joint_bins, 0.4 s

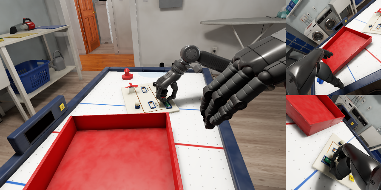R joints 49 50 -16 81 67 -76 -21, 587 -418 31, 0 0 -100, 91 42 0, 0, tips 18 35 107, 19 54 108, 6 44 74, -10 40 66, -21 39 59. L joints 129 19 -84 111 84 -96 91, 437 -6 275, 0 0 -100, -100 0 0, 96, tips 15 12 123, 21 -106 124, 4 -106 125, -13 -107 122, -28 -104 102. Torso joints 174. Camera 544 219 432, 19 -85 -50, -98 -19 -6

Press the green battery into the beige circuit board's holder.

128 128 128 127 128 129 128 0 128 131 128 128 128 128 128 128 128 128 128 128 128 128 128 128 128 128 128 128 128 128 255 128 128 128 128 128 128 128 128 128 128 128 128 128 128 128 128
